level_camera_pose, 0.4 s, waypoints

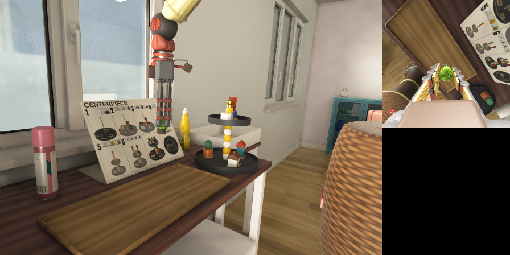R -90 118 736, -1 100 0, -33 0 94, 34. Base. Camera 361, 1 19 98, 100 -4 0
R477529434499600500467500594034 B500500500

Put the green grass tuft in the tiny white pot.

R502517460500600500467500594032
